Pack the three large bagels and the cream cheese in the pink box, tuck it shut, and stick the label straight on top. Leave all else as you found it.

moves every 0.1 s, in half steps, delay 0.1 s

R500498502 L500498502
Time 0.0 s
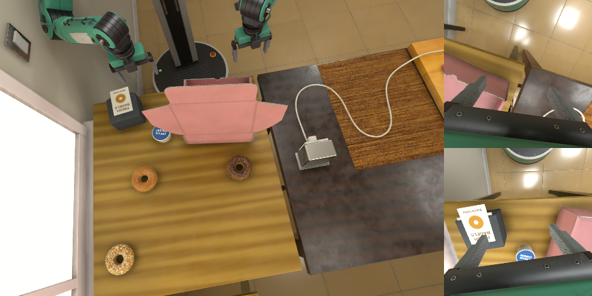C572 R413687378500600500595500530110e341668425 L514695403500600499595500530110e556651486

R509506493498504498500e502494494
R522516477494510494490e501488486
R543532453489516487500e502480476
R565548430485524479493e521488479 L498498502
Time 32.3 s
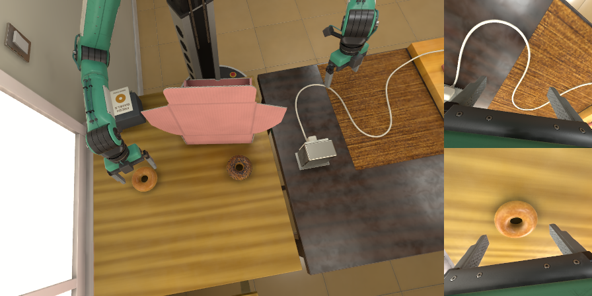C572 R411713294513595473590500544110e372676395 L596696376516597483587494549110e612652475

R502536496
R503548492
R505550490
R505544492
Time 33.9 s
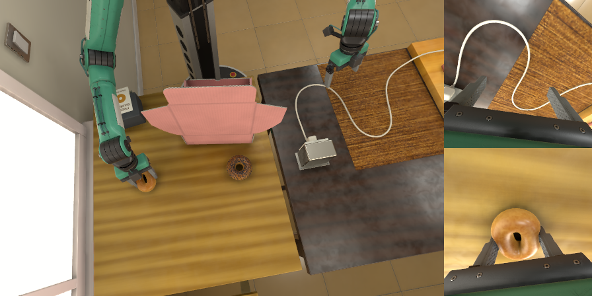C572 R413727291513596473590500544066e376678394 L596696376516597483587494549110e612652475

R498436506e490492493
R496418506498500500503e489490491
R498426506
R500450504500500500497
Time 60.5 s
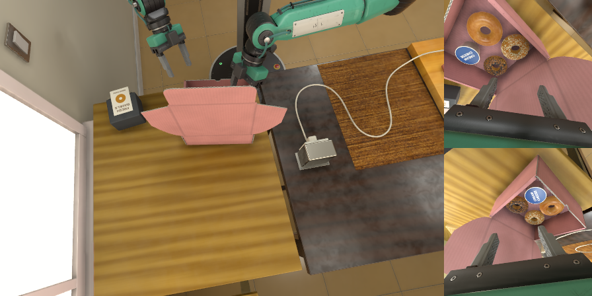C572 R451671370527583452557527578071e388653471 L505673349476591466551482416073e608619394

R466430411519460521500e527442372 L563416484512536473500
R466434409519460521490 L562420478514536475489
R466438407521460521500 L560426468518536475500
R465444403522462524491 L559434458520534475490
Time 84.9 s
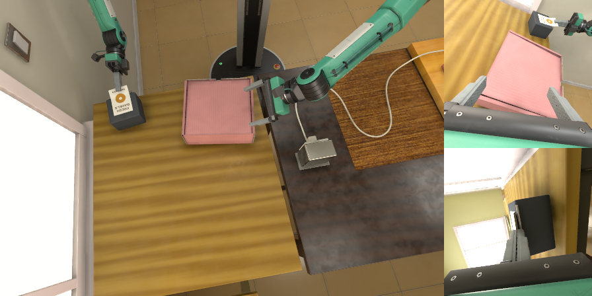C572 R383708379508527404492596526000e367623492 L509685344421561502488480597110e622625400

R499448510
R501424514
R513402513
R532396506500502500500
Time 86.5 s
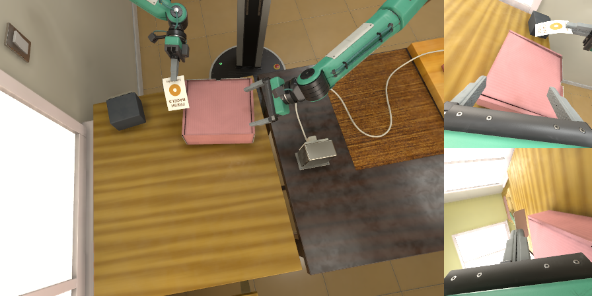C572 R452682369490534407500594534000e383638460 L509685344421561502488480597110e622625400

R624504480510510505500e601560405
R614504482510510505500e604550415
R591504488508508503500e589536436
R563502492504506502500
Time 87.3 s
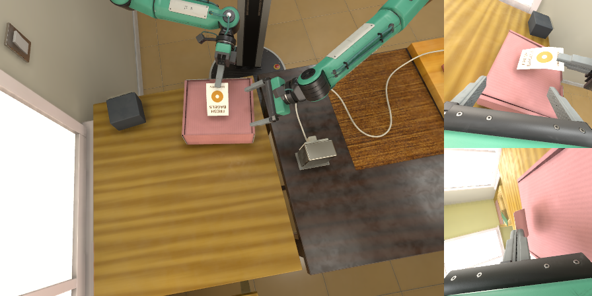C572 R483684363479541411500591542000e407651440 L510685344421561502488480597110e622625400

R500500502
R500506502
R500514502
R498526504
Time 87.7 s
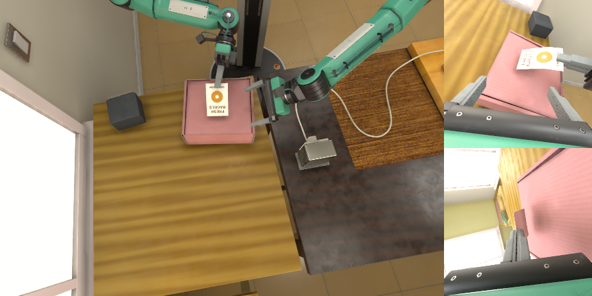C572 R483685363479541411500591542000e408651440 L510685344421561502488480597110e622625400

R497536508
R497538516
R500536522
R500538522e503512510
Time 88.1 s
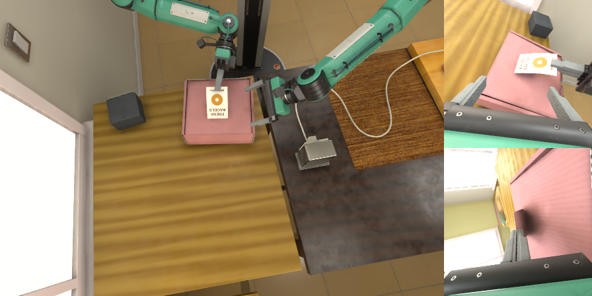C572 R483693365479541411500591542000e408655443 L509685344421561502488480597110e622625400

R501536518e504510506
R499528514
R499516510
R500506504
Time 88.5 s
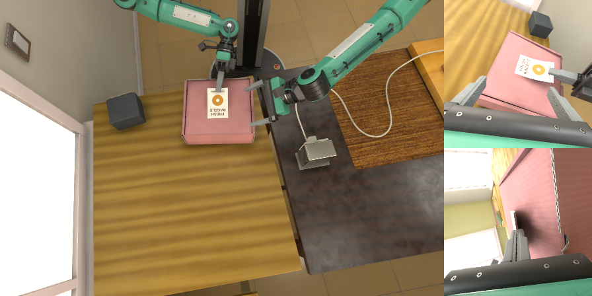C572 R483700368479541411500591542000e409657445 L510685344421561502488480597110e622625400

R500500502500500500512
R500500502
hold
hold
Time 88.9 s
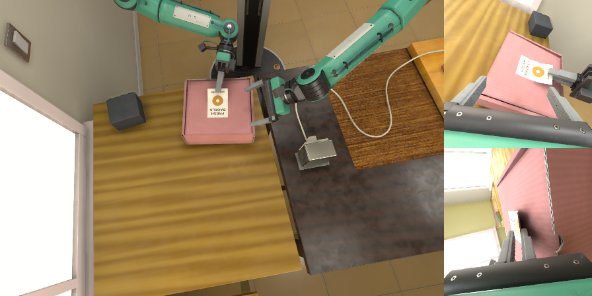C572 R482701368479541411500591542012e409657445 L509685344421561502488480597110e622625400

hold
hold
hold
R501492512
R501486520502500500500
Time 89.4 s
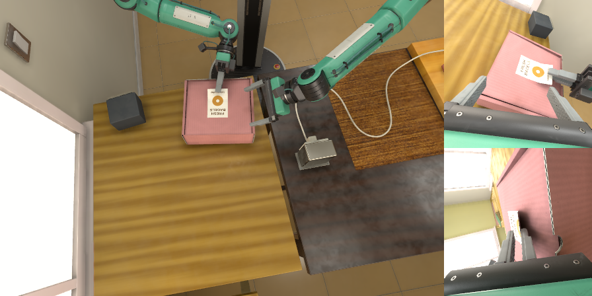C572 R482701368479541411500591542012e408657445 L509685344421561502488480597110e622625400

R500480522514500499500
R499474512530500498500
R498480478548498499500
R500490442562496498500e514448441
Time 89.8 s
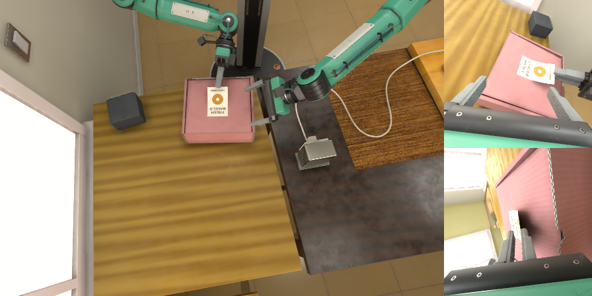C572 R482697371479555419501583556012e407653442 L509685344421561502488480597110e622625400

R501498420566496497500e531444428
R502504414566496497500
R502512414563494494500
R503514422555494494500
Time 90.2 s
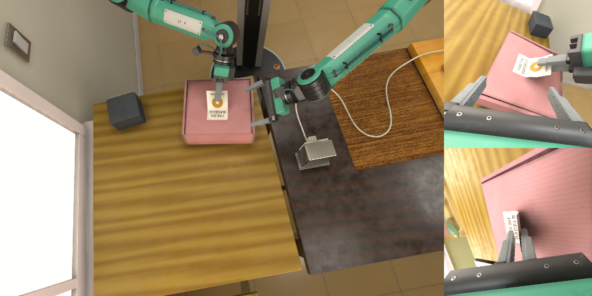C572 R482697356482583448500553585012e412644431 L509685344421561502488480597110e622625400

R503522454534496496500
R503528484514498497500
R500528502
R498518506
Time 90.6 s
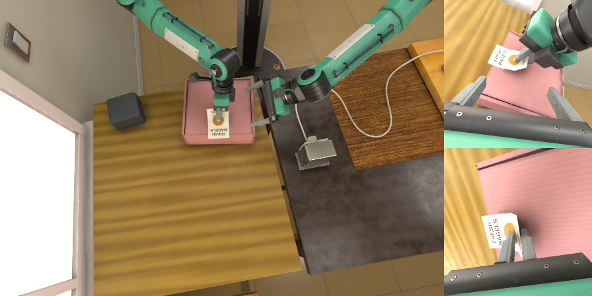C572 R483702344486595473499528596012e423641423 L510685344421561502488480597110e622625400

R498508504
hold
hold
R498494502
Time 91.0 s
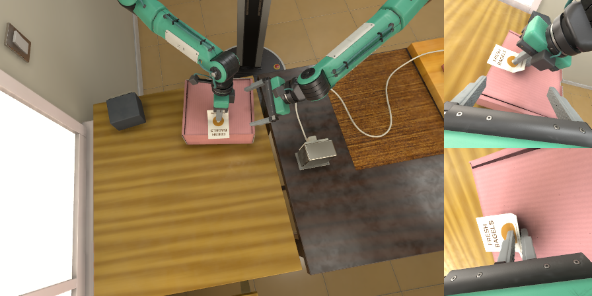C572 R483704344486595472499528596012e423642423 L510685344421561502488480597110e622625400

R500484506
R498478526
R499482548
R499500548
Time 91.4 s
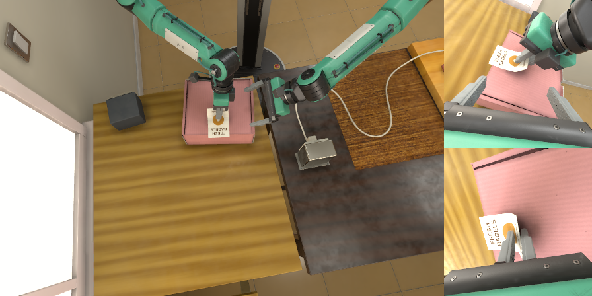C572 R482701347486595472499528596012e420642425 L510685344421561502488480597110e622625400

R499518538
R501522520
R502518506
hold
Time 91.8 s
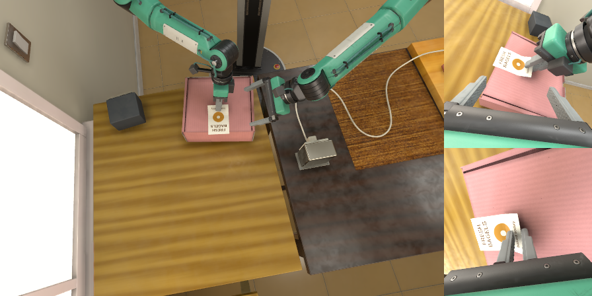C572 R482703354486595471499529596014e418644427 L509685344421561502488480597110e622625400

hold
R500498498
R500488502
R500480522
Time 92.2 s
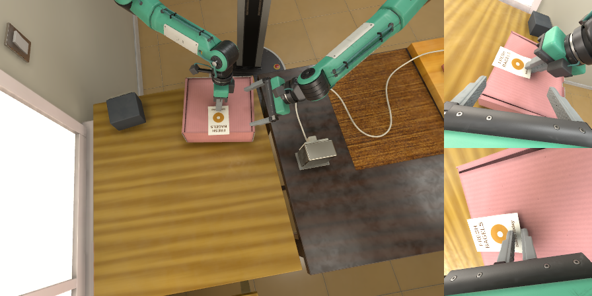C572 R483704354486595472499528596012e418644427 L510685344421561502488480597110e622625400

R501480544
R499498548
R499516538e491506509
R499522520
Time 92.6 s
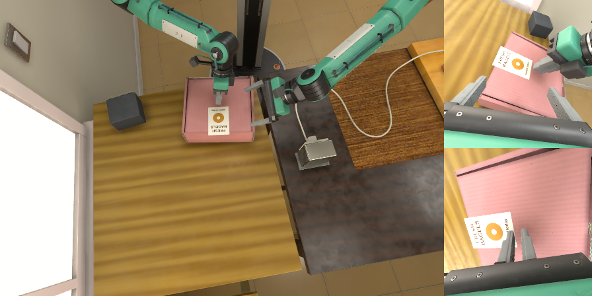C572 R483702361486595472499528596012e414644430 L509685344421561502488480597110e622625400

R500516506
R500508502
R500502502
R500490502
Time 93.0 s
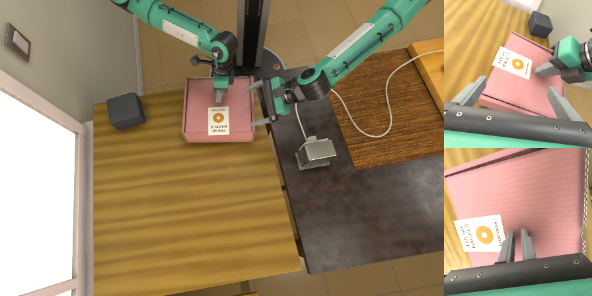C572 R483705363486595472499528596012e414645430 L510685344421561502488480597110e622625400

R500472504500500500513
R499446512
R500428522500500500528
R500426536
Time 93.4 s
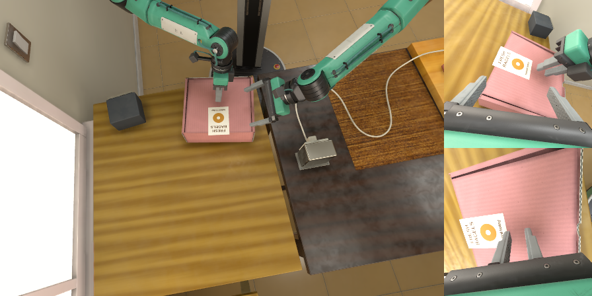C572 R483697364486595472499528596036e412642430 L509685344421561502488480597110e622625400

R499430542500500500524
R499434544
R501438542500500502510
R500452534
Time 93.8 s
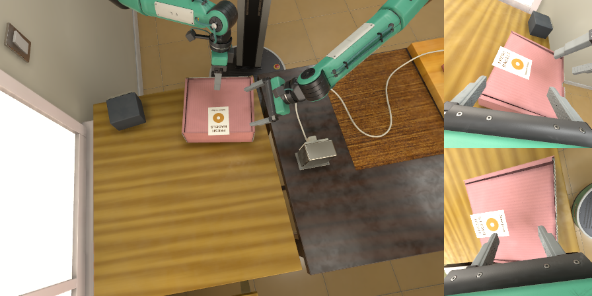C572 R483682373486595472498528596079e408637430 L510685344421561502488480597110e622625400

R500466524
hold
R500494506
hold
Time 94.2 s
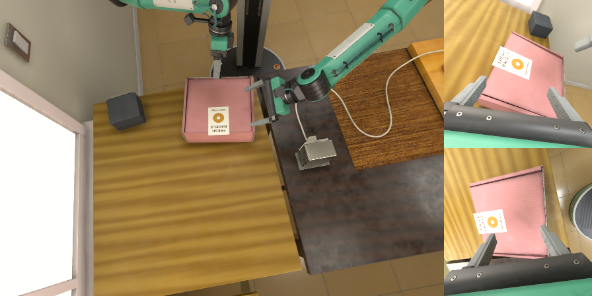C572 R483676377486595472498528596080e407636430 L510685344421561502488480597110e622625400

hold
B501500499
B506500492
B515499479
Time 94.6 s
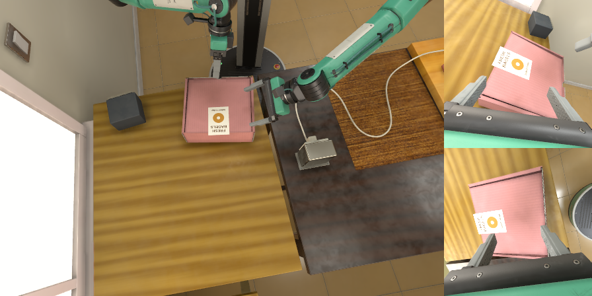C572 R482676377485595472499528596080e406636430 L508685344421561503489481597110e621625398

R498502498 B526498465
L494504496500500498500 B536497452
B542496444
B545495439
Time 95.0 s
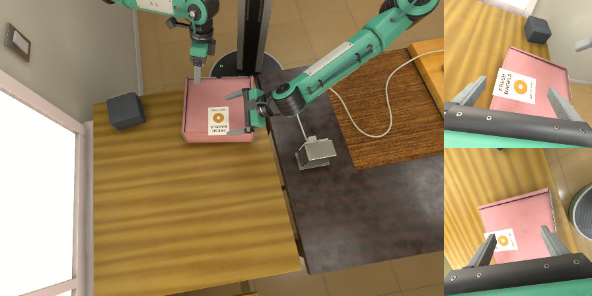C572 R461677369482595474512528595080e393636433 L482686333422561513501480598110e601625373

B545495439
B543496442
L501494508 B537496449
B529497460
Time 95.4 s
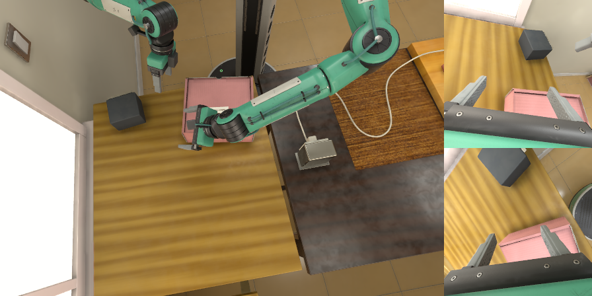C572 R432677365478595478528528592080e377636439 L447685325426561527518481596110e572624344

L504496504 B518498474
B508500489
R508494505500500500500
hold
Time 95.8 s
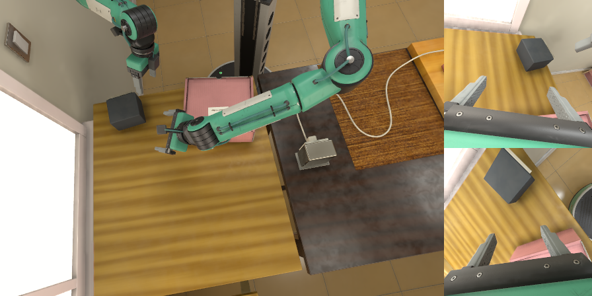C572 R424677365477595479532528590080e372636442 L437686325427562530523480595110e563624337

hold
R496502498
hold
hold
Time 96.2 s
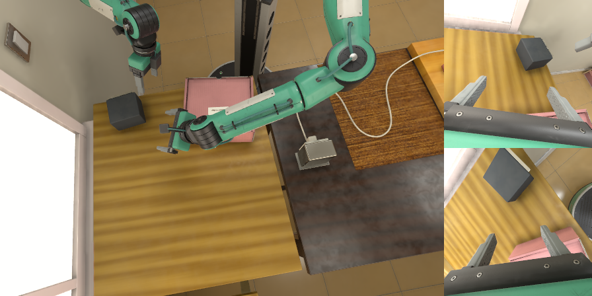C572 R424677365477595479532528590080e373636442 L438685325427561530523481595110e563624338

hold
hold
hold
R510502505502498500500 L512500501494508504500
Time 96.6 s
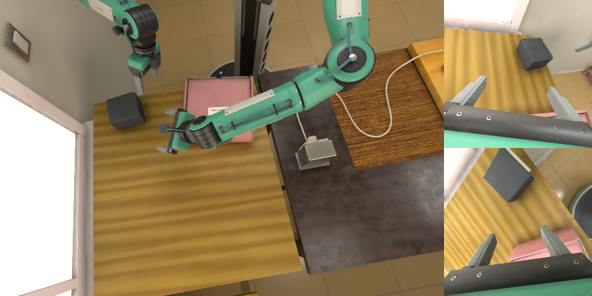C572 R425676365477595479532528590080e373636442 L438685325427561530523481595110e563624337

R522508505502496498491 L524500502487520507490
R538514509504494496500 L542502499479532515500
R549518513506494496493 L556502500471542520485
R557520516506492494500 L564504498466550524500
